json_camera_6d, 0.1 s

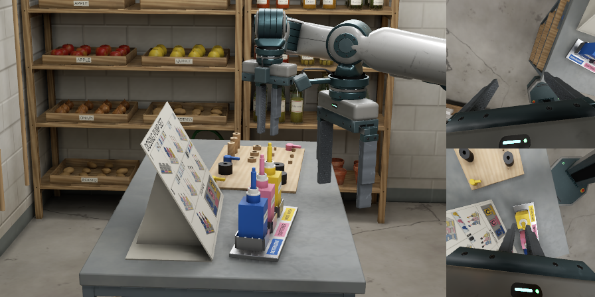R 110 -48 1836, -1 96 27, 84 15 -52, 26. L 213 70 1318, 0 96 27, -36 -26 90, 128. Base. Camera 679, 0 -96 -27
{"right": {"position": [0.110, -0.048, 1.836], "rotation": [0.541, -0.222, 0.811, 0.841, 0.154, -0.519], "gripper": 0.026}, "left": {"position": [0.213, 0.070, 1.318], "rotation": [-0.933, 0.096, -0.346, -0.359, -0.256, 0.898], "gripper": 0.128}, "base": [0.000, 0.000, 0.000]}

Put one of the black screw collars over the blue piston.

{"right": {"position": [0.097, -0.056, 1.878], "rotation": [0.371, -0.255, 0.893, 0.929, 0.105, -0.356], "gripper": 0.056}, "left": {"position": [0.212, 0.070, 1.319], "rotation": [-0.933, 0.097, -0.346, -0.359, -0.255, 0.898], "gripper": 0.128}, "base": [0.000, 0.000, 0.001]}
